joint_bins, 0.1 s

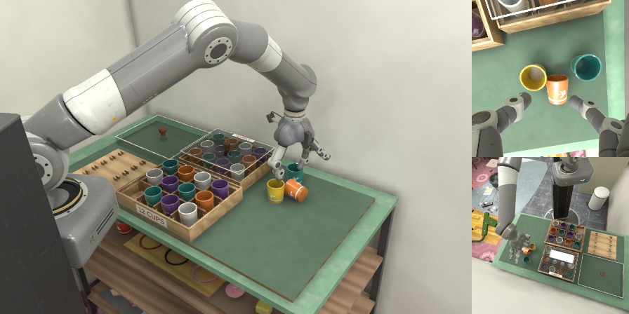R joints 60 58 30 78 -45 61 -1, 557 -428 121, 3 4 -100, 77 -64 0, 61, tips 0 -43 176, 30 125 157, 0 41 178, -30 122 160. Torso joints 847. Base. Camera -530 -535 835, 83 21 -52, 22 -98 -5

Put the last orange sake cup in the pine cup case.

127 134 127 121 127 129 120 102 128 128 128 128 128 128 128 128 128 128 128 128 128 128 128 128
